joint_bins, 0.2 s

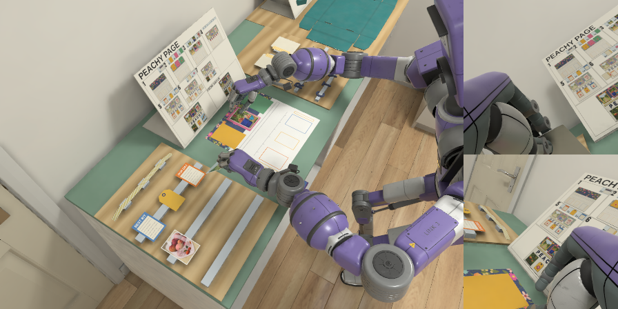R joints 80 39 -40 88 57 -44 12, 683 -148 64, 31 33 -89, 86 30 41, 10, tips 15 29 124, 15 63 126, 6 44 75, -10 40 66. L joints 114 50 -98 101 -14 -28 102, 681 113 113, 65 -29 -71, -65 28 -71, 0, tips 15 -41 125, 24 -53 126, 6 -55 126, -10 -41 61. Torso joints 363. Base. Camera 581 652 947, 8 -56 -82, -99 -15 0

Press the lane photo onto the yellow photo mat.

128 128 128 128 128 128 128 27 128 128 128 128 128 128 128 128 128 128 128 128 132 104 125 120 137 114 124 1 128 128 128 128 128 128 128 128 128 128 128 128 127 128 128 128
